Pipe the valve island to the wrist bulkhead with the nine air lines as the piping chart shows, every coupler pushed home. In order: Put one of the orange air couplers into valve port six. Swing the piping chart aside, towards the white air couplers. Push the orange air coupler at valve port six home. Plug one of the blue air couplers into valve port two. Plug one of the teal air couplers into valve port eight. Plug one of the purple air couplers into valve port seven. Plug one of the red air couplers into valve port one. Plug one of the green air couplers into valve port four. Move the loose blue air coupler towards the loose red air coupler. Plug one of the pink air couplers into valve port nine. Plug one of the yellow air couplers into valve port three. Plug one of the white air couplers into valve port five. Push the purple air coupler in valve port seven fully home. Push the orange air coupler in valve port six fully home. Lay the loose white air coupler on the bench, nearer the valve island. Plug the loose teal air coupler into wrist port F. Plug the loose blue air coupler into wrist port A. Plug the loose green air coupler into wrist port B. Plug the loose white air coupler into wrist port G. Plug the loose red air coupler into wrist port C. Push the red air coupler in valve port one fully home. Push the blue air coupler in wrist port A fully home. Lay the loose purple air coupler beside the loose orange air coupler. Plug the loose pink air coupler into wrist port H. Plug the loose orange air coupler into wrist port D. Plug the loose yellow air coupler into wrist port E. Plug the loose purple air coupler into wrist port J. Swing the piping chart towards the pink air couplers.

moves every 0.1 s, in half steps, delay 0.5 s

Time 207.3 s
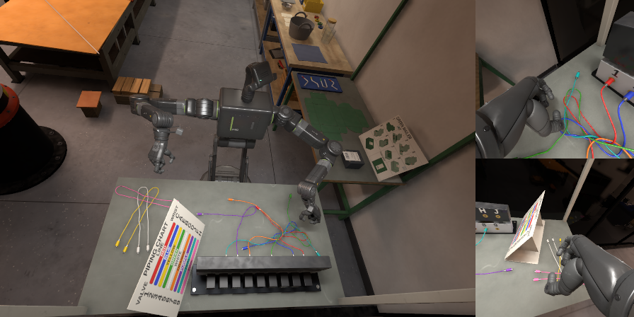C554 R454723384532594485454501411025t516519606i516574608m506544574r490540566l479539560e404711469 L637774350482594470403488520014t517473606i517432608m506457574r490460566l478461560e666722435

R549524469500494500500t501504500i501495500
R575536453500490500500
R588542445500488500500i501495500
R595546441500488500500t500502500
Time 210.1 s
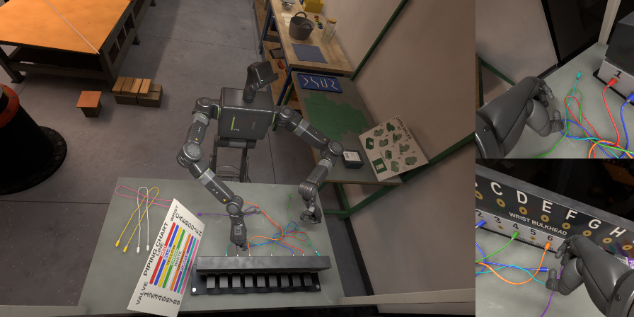C554 R555778321535594500497501400014t517527607i517567608m506544574r490540567l479539560e477706393 L638775350482594470403487520014t517473606i517432608m506457574r490460566l478461560e666722435

R497496500
hold
R479506505500508500500t500494500i499505499
R442520514500522500500t500491500i499509500
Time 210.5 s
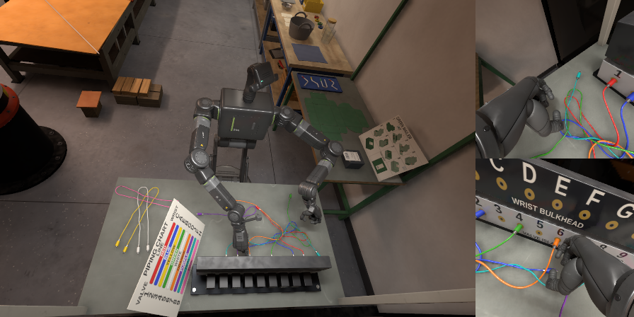C554 R558789319536593501500501400014t517527607i517567608m506544574r490540567l479539560e485716393 L638775350482594470403488520014t517473606i517432608m506457574r490460566l478461560e666722435

R431524515499526499500t499493500i499507500
R454512511
R485502505500506500500
hold
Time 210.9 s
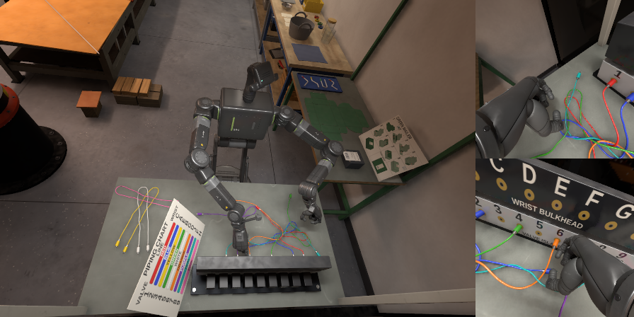C554 R558789318536593500500500400014t517526607i517567608m506544574r490540567l479539560e485716393 L638775350482594470403487520014t517473606i517432608m506457574r490460566l478461560e666722435

hold
hold
R507510501
R523522499
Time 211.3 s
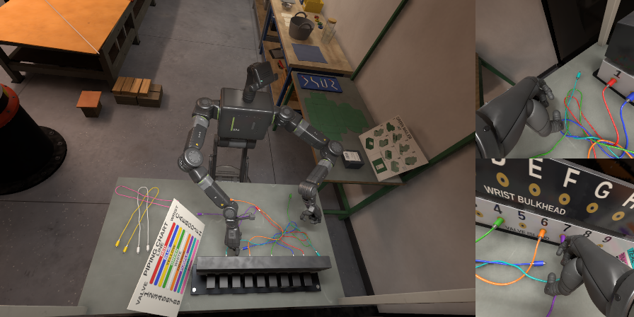C554 R549792320536593495488499401026t516518607i517576608m506544574r490540567l479539560e478716393 L638774350482594470403488520014t517473606i517432608m506457574r490460566l478461560e666722435

R535536500i498501500e550528500
R540540499
R530540501
R517536502i499501499
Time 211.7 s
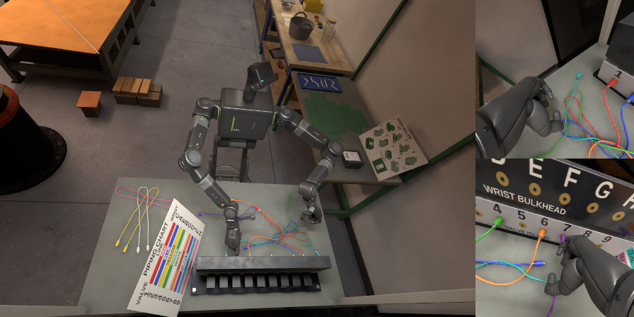C554 R549792320535593495487500401026t516518607i517575608m506544574r490540567l479539560e478716393 L638775350482594470403487520014t517473606i517432608m506457574r490460566l478461560e666722435

R504526501501500499500m500500501
R499516501i500499500
Rr500500499
Ri500499500
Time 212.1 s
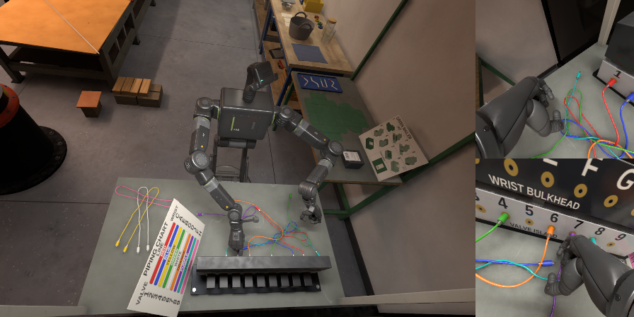C554 R555799319535594495487499401026t516518607i516576608m506544574r490540567l479539560e485720393 L638774350482594470403487520014t517473606i517432608m506457574r490460566l478461560e666722435

hold
Rm499500500
Rt499499500
R499508504
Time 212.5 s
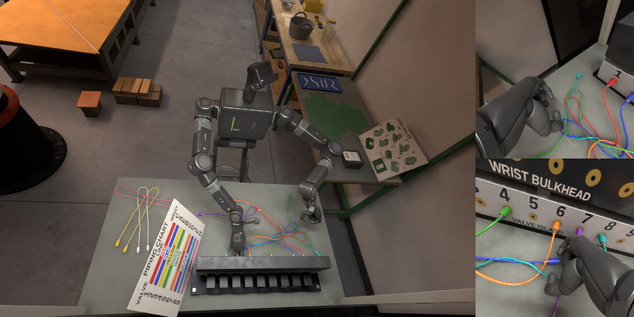C554 R557803319536593495487500401026t516518606i516576607m506544575r490540567l479539560e489724394 L638774350482594470403488520014t517473606i517432608m506457574r490460566l478461560e666722435

hold
R500510503m501500500
R500512503t499498501
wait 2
Rm500500499r500501500
hold
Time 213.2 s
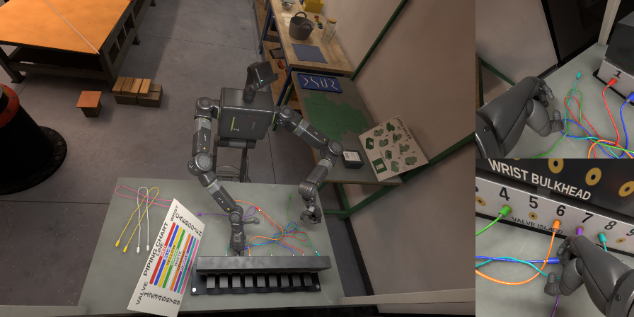C554 R557803319536593495487500401026t517519606i516575607m505544575r490540566l479539560e489725394 L638774350482594470403488520014t517473606i517432608m506457574r490460566l478461560e666722435

hold
Rt500504500i501495500
Rt500505500
Ri500495500
Rt499499500i500495500r500499500
Rt499498501
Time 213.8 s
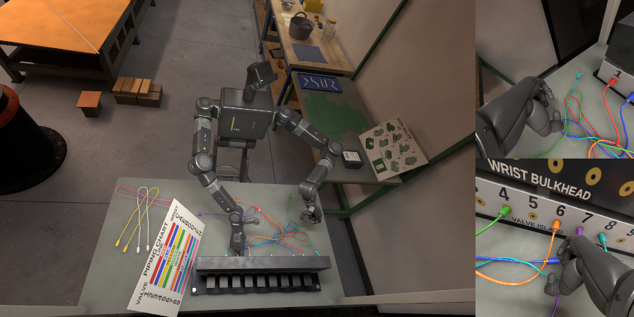C554 R557803319536593496487501401026t517518606i516575607m506544574r490541566l479539560e489725394 L638774350482594470403488520014t517473606i517432608m506457574r490460566l478461560e666722435

Ri500495501m500500501
Ri500495501
Ri501495500
Ri501494499
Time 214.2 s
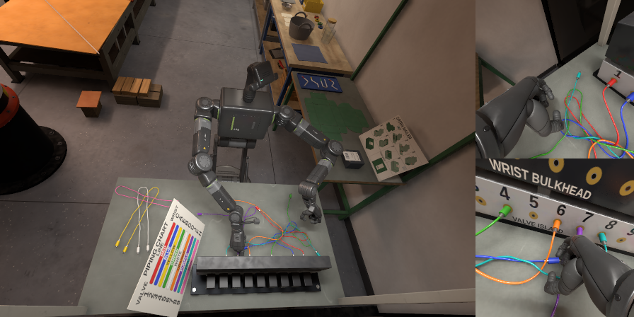C554 R557803320536593496487501401021t517521606i517570607m506544574r490541566l479539560e489725394 L638774350482594470403488520014t517473606i517432608m506457574r490460566l478461560e666722435

Ri501494500
Ri500495500
Ri500495500
Ri501495500
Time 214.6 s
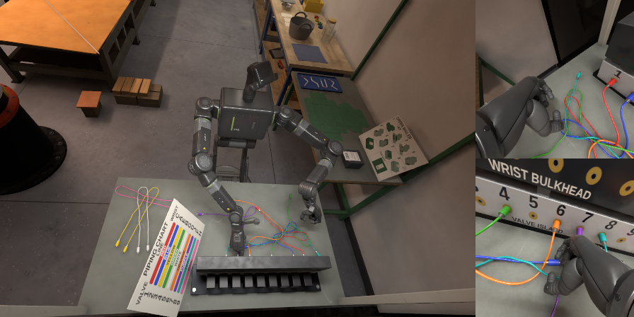C554 R557803319536593496487501401019t517519606i518564608m506543574r490540566l479539560e489725394 L638774350482594470403488520014t517473606i517432608m506457574r490460566l478461560e666722435

Ri501495500
Ri501495499
Ri501495498
Rt499501500i500499499
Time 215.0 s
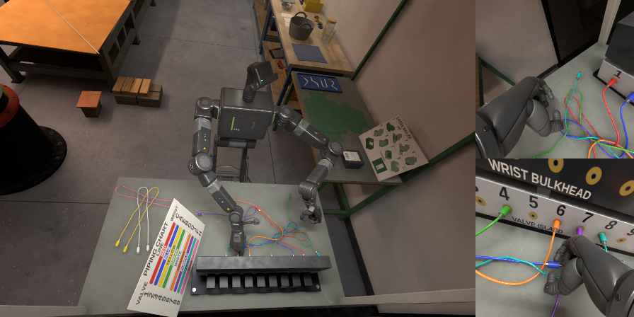C554 R557803319536593496487501401016t517519606i518557608m506543574r490540566l479539560e489725394 L638774350482594470403488520014t517473606i517432608m506457574r490460566l478461560e666722435

Rt499505500i500496498m500500499r500500499l500500499
Rt500511498i501492495m500500497r500500497l500500497
Rt500516496i503487491
Rt500516495i503486489m500500497r500500497l501500497
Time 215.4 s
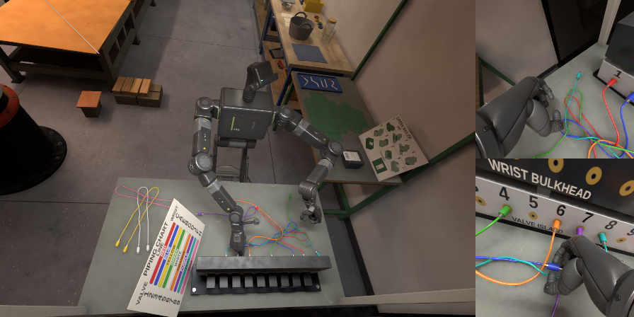C554 R557803319536593496487501401013t517519606i520551608m506543574r490540566l479539560e489725394 L638774350482594470403488520014t517473606i517432608m506457574r490460566l478461560e666722435

Rt500515494i504483487m500500497r500500497
R497508500t500514493m500500497r500500497l501500498
R497506500m500500497r500500497l500500498
R496498499t500513491m500500497r500500497l500500498
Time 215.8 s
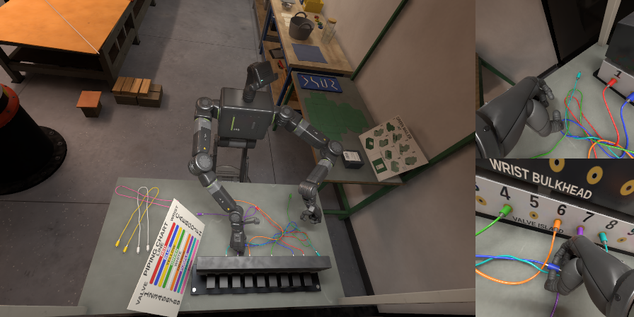C554 R557803320536593496487501401006t519526605i520549607m506543572r490540564l479539558e489725394 L638774350482594470403488520014t517473606i517432608m506457574r490460566l478461560e666722435

R496486499
R497472500t500513491m500500497r499501498l500501498
R499458501e493468496
R497460503
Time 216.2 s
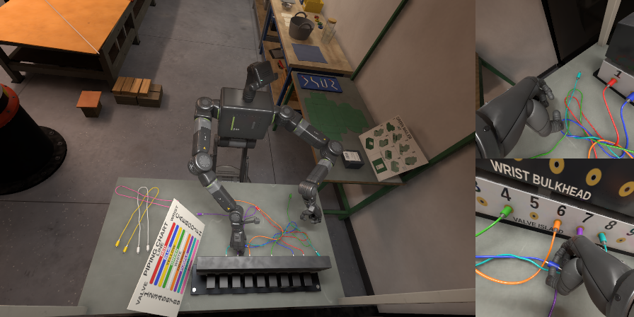C554 R557803320536593496487500401002t519531607i519552609m506544569r491540561l480539555e489725394 L638774350482594470403488520014t517473606i517432608m506457574r490460566l478461560e666722435

R497474503t500514490i505480484m500501498r500501499l500501499
hold
hold
Rr500502499l500501499
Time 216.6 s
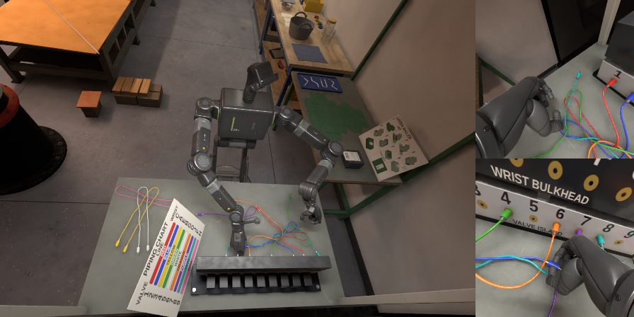C554 R557800320535593496487501401002t519531608i519553610m506544565r490540558l479540552e488723394 L638775350482594470403487520014t517473606i517432608m506457574r490460566l478461560e666722435

hold
hold
R496498504
R495498506
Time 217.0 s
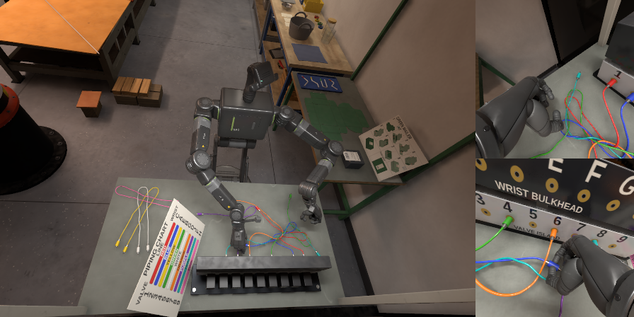C554 R557796320535593495487500401002t520531608i519553610m507545563r490541557l478541551e487719393 L638774350482594470403488520014t517473606i517432608m506457574r490460566l478461560e666722435

hold
hold
hold
R496496502t500509496i503487491
R492494503t500502499i501497499
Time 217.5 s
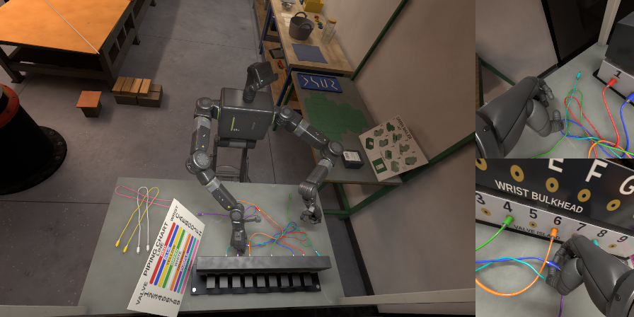C554 R557796320536593496487500401002t520531608i519553610m507545563r490543556l478542551e487719393 L638774350482594470403487520014t517473606i517432608m506457574r490460566l478461560e666722435

R487492502t500499500i500501500
R486490503t500498500i500501500
R486490503t500497500i499502499
R486490503t500497499i500503499m500500501
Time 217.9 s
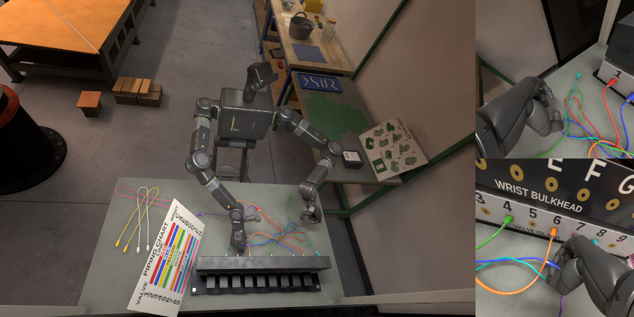C554 R556796320535593496487500401002t520531608i519553610m507545563r490543556l478542550e486719393 L638774350482594470403487520014t517473606i517432608m506457574r490460566l478461560e666722435

R486492503t499494499i499511498m500499505r500497503l500499501
R486492503t498493498i499512498m500500506r500498506l501498505
R486490503t498497499m500500506r500499505l501497505
R486490503t498501499m500500506r500500503l501499505
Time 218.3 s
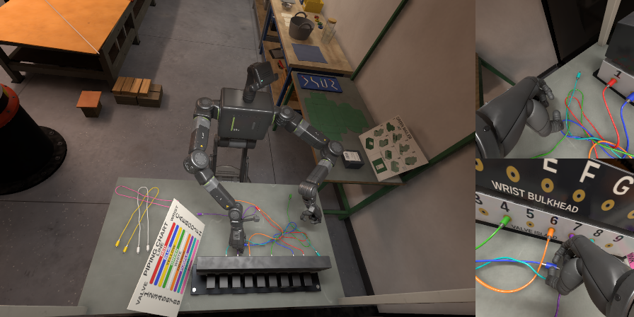C554 R555795320535593496487500401005t520530609i519554611m507545563r490543556l478542550e485718393 L638774350482594470403487520014t517473606i517432608m506457574r490460566l478461560e666722435

R486490503t499504500m500499505r500500502l500500504
R486492503r500500502
R487492502r500500502l500500502
R492494503500498500500r500500502
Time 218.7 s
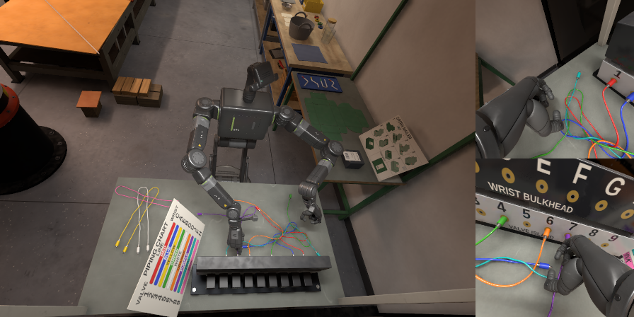C554 R552794320535593496487500401017t518523607i518566608m507544568r490540560l479540554e482717393 L638774350482594470403487520014t517473606i517432608m506457574r490460566l478461560e666722435

R494496503r500500502
hold
hold
Ri499500499
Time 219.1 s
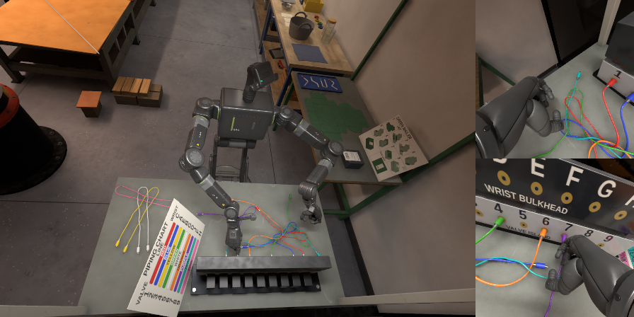C554 R550792320536593495487500401014t517526607i517568608m506543574r490541563l478540558e479716393 L638775350482594470403487520014t517473606i517432608m506457574r490460566l478461560e666722435

hold
hold
R496498502
hold
hold
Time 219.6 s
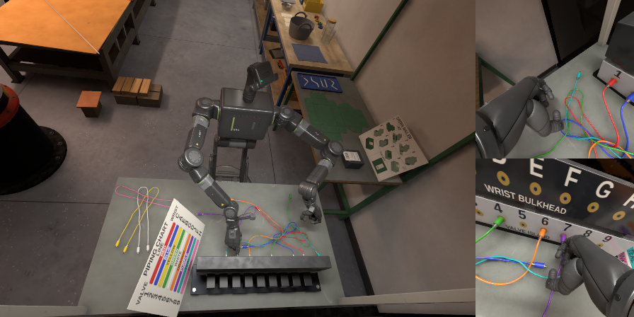C554 R549792321535593496488500401014t517527607i517568607m506543574r490540565l479539559e478715393 L638775350482594470403487520014t517473606i517432608m506457574r490460566l478461560e666722435

hold
R511496500499496499500t500501499
R524494498499490499500t501504498i501496499m500500499r500500499l500500499
R540494496499484499500t500501499i500499500m500500501r500500501l500500501
R542500496500482500500t500504499i500496499m500500499r500500499l500500499e541508497
R532516498500486500500t500499501i500500501m500500501r500500501l500500501e540514499
R517532500t500501500i500498500m500501500r499500500l501500500
R504540501t500498501i500501501r500500501
R499538501
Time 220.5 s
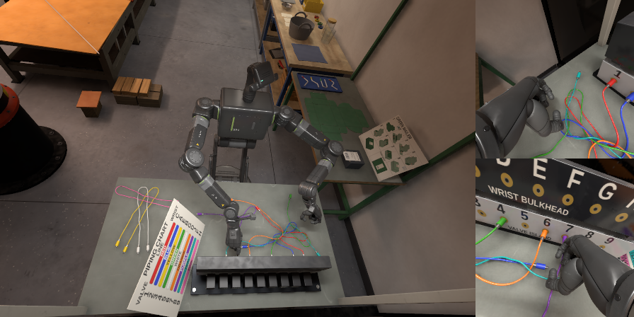C554 R551792320536593496491500400012t517528606i517567607m507543574r490540565l479539559e480716393 L638774350482594470403488520014t517473606i517432608m506457574r490460566l478461560e666722435

R497528500
R497524503
R497518503
R497514503
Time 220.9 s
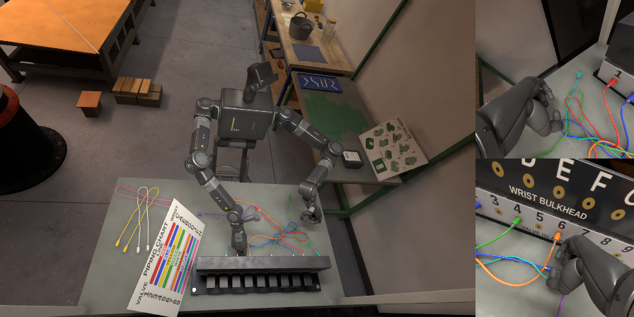C554 R558795319536593500500500400009t517529606i518565607m507543574r490540566l479539559e486719393 L638775350482594470403487520014t517473606i517432608m506457574r490460566l478461560e666722435

hold
hold
Rr499500500
R499502501l500499500
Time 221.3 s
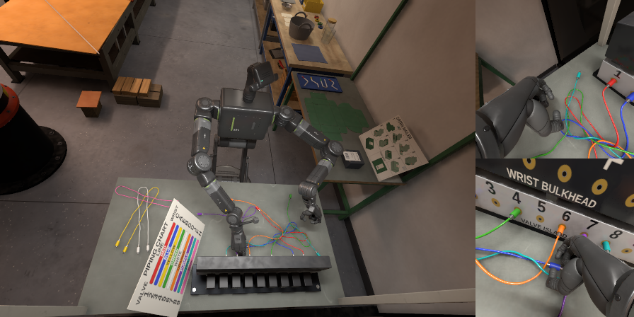C554 R558802319536593500500500400011t517528606i518565608m507544574r490540566l479539559e488724394 L638774350482594470403488520014t517473606i517432608m506457574r490460566l478461560e666722435

hold
hold
Rt500505500i501495500
Rr501500500
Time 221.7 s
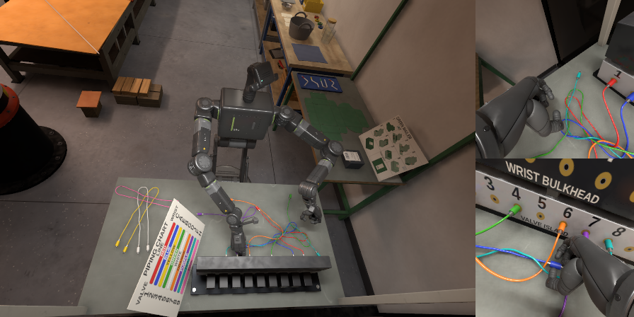C554 R558803319536593500500500400012t518528606i518565608m507544574r490540566l479539559e489725394 L638774350482594470403488520014t517473606i517432608m506457574r490460566l478461560e666722435

Ri500495500
Ri500495500
Rt499502500i500495500
Rt499500500i500499500
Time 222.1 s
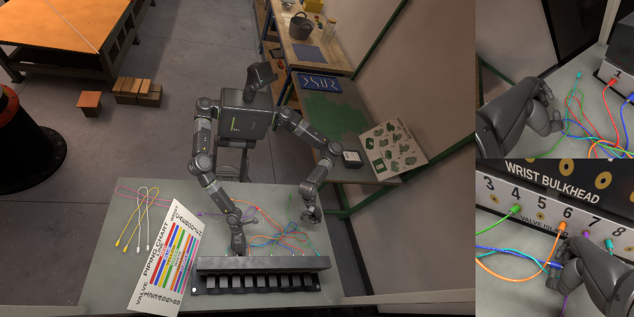C554 R558803319536593500500500400012t518528606i518565608m507544574r489540566l479539559e489725394 L638774350482594470403488520014t517473606i517432608m506457574r490460566l478461560e666722435

Rt500505498i501494497m500500499r500500499l500501499
Rt501512494i503488493m500500497r500500497l501501498
Rt501516492i503484490l501500497
Rt501516492m500500497r500500497l501500497
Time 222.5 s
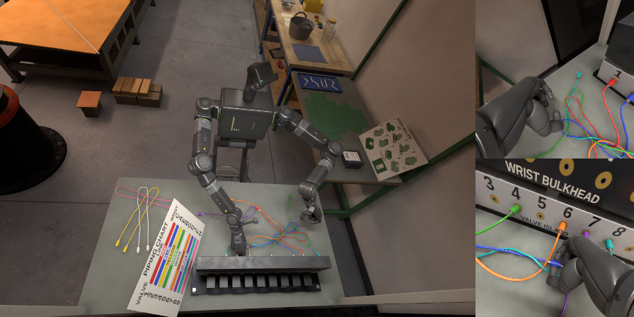C554 R558803319536593500500500400004t518532606i518559608m507544574r490540566l479538559e489725394 L638774350482594470403487520014t517473606i517432608m506457574r490460566l478461560e666722435

R497498503i499485491m500500497r500500497
R497494503t502517491m500500497r500500497l500500498
R497486503i502485491m500500497r500500497l500500498
R497478503
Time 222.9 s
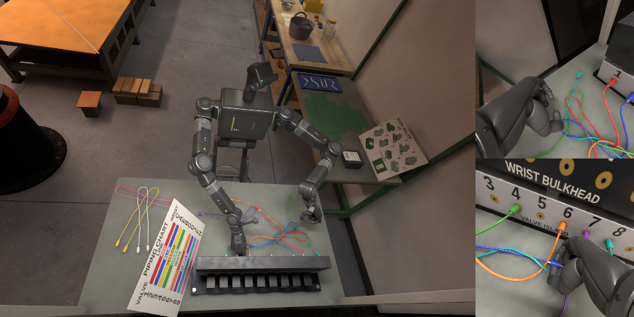C554 R558803319536593500500500400002t518533606i521557608m507544572r490540565l479539558e489725394 L638775350482594470403487520014t517473606i517432608m506457574r490460566l478461560e666722435

R499478501i503484490m500500497r500501497l500501498
hold
Rm500500497r499501498l500501498
hold
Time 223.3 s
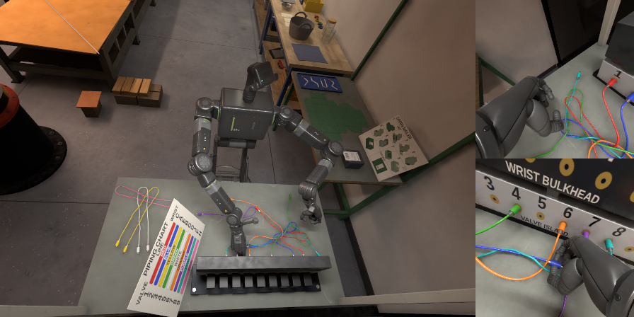C554 R558803319536593500500500400001t518534606i519556608m507544568r491540561l479539555e489725394 L638775350482594470403487520014t517473606i517432608m506457574r490460566l478461560e666722435

hold
R495490509500502500500t502517490m500501499r500502499l500501499
R493482516500506500500
R492474526500512500500e473488499
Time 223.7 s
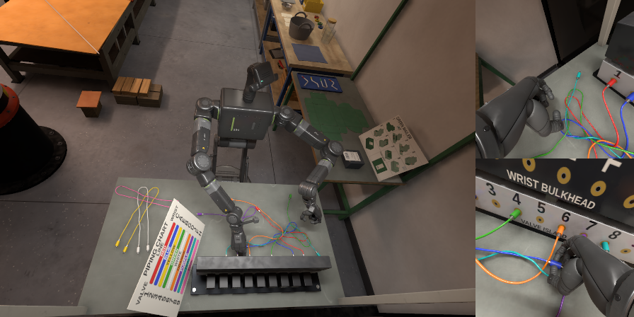C554 R558800319536593500500500400001t518534606i519556608m507544565r491541557l479540552e488723393 L638774350482594470403488520014t517473606i517432608m506457574r490460566l478461560e666722435

R494474536500516500500
R496480548500524500500
R500486555500530500500
R505492562500534500500
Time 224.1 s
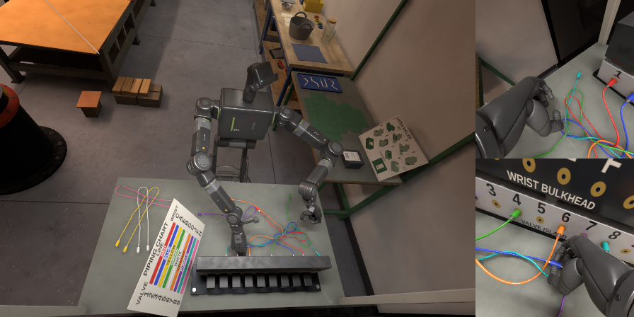C554 R558800319536593500499500400001t518534607i519556608m507544563r490541556l478541551e487723393 L638775350482594470403487520014t517473606i517432608m506457574r490460566l478461560e666722435

R506496563500536500500e513498498
R510502565500536500500
R513502565500536500500
R516504562501534501500
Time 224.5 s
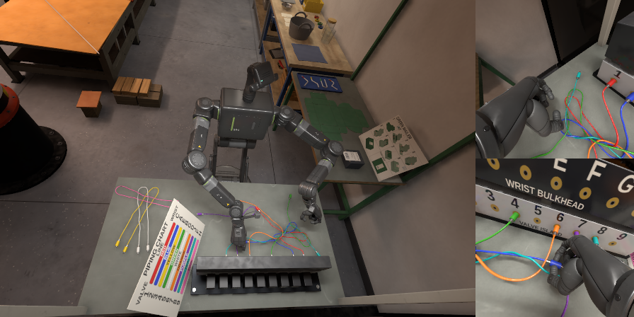C554 R557796325536593496488500401002t518534606i519556608m507545562r490543556l478542551e482720393 L638774350482594470403488520014t517473606i517432608m506457574r490460566l478461560e666722435

R519506562503532500500
R523510560501532499500
R521510559500532500500
R520512555500528500500e544538509
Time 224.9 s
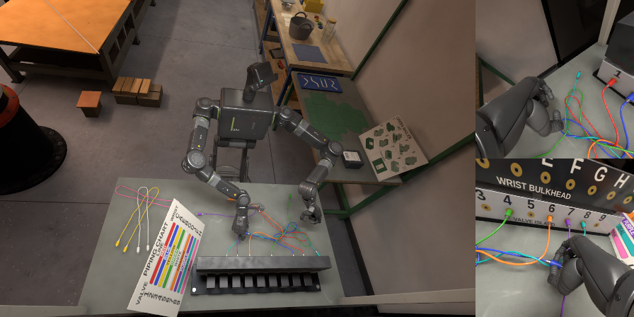C554 R558795337534593487465499406001t518534606i519556608m507545562r490543556l478542551e482719393 L638775350482594470403487520014t517473606i517432608m506457574r490460566l478461560e666722435

R518516548501524501500e539540512
R511522532501516501500e527540512
R505524515500508500500e517534511
R499524507e506532508
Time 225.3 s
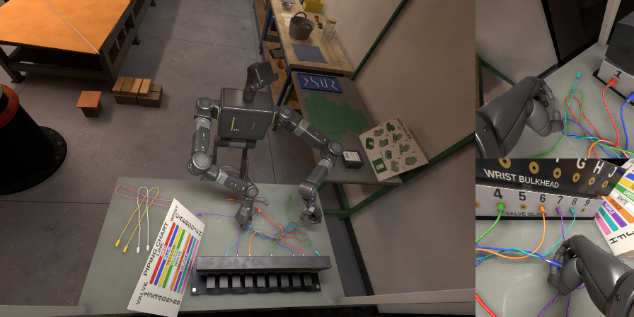C554 R561796348530593480445500417001t518534606i519556608m507545562r490543556l478542551e489723393 L638775350482594470403487520014t517473606i517432608m506457574r490460566l478461560e666722435

R497516503e502526507
R497508503500500500500
hold
hold
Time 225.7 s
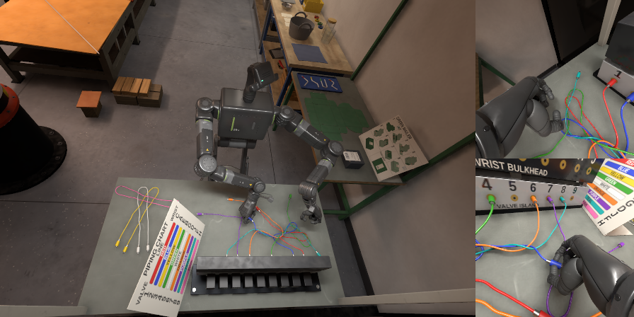C554 R565799356526593475432500427001t518534606i519556608m507545562r490543556l478542551e496730395 L638774350482594470403487520014t517473606i517432608m506457574r490460566l478461560e666722435

hold
Rt500509496i501491496
Rt501500500i500499500
Rt500499500i500501500
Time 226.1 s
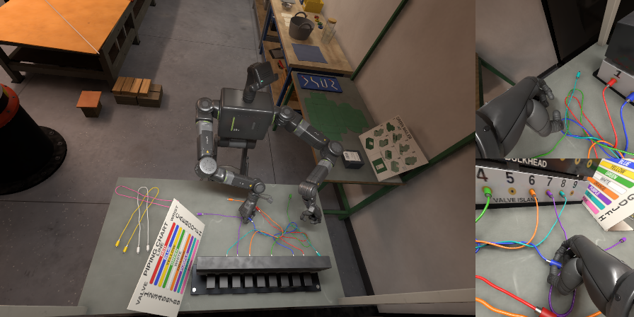C554 R565803357526593475431500428001t518534606i519556608m507545562r490543556l478542551e496735397 L638774350482594470403488520014t517473606i517432608m506457574r490460566l478461560e666722435

Rt500498500i501501500
Rt499497500i500501499
Rt499497501i500502500
Rt499493500i499510499m500499504r500500503l500499503
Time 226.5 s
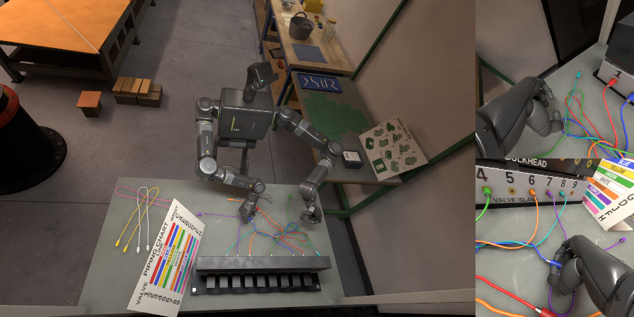C554 R565803357526593475431500428002t518534606i518556608m507545562r490543556l478542551e496735397 L638775350482594470403487520014t517473606i517432608m506457574r490460566l478461560e666722435

Rt498492500i498511499m500498507r500499503
Rt499492501i499507500m500498507r500498507l501498506
Rt499495499i500501500m500500506r500499504l501499503
Rt499497499m500501505r500500504
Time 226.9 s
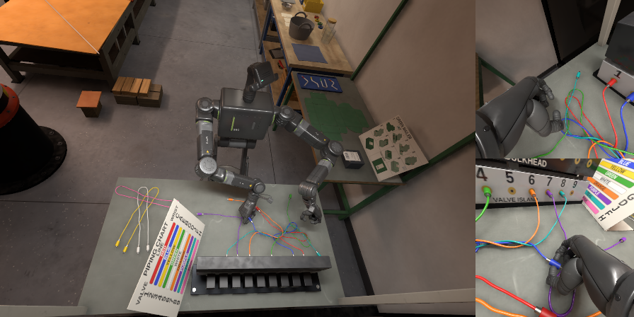C554 R565803357526593475431500428005t519531607i519559608m507545562r490543556l478542551e496735397 L638775350482594470403487520014t517473606i517432608m506457574r490460566l478461560e666722435

Rt499499499r500500502l500500502
R499496501t500504500r500500502
R499490501t501505500r500500502
R499478501t501506500l500500502
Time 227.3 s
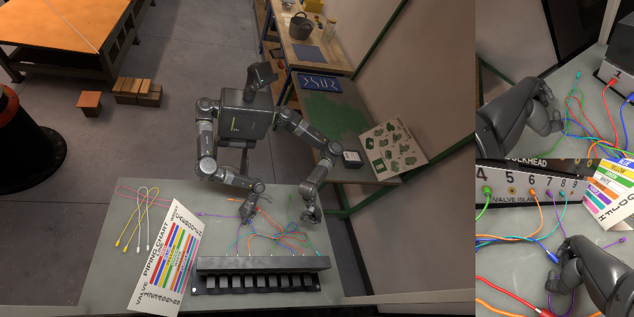C554 R565803357526593475431500428018t517523607i517569608m507543569r490541560l478540554e496735397 L638775350482594470403487520014t517473606i517432608m506457574r490460566l478461560e666722435

R496464504500502500500t500503500r500499501
R489448512t500501500r500499501
R478438520
R472438526e469466490
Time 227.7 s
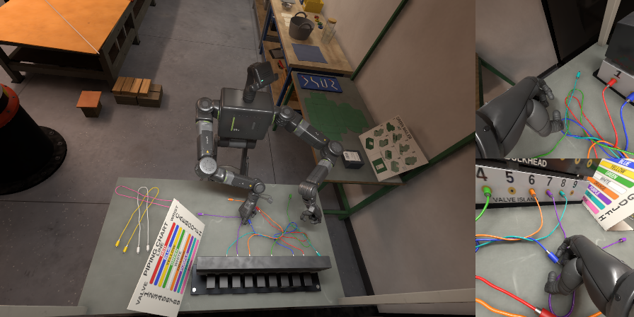C554 R565803357526593475431500428019t517522606i518568608m507544574r490541564l478539558e496735397 L638775350482594470403487520014t517473606i517432608m506457574r490460566l478461560e666722435

R472448526e473470491
R481466520
R490484510
hold
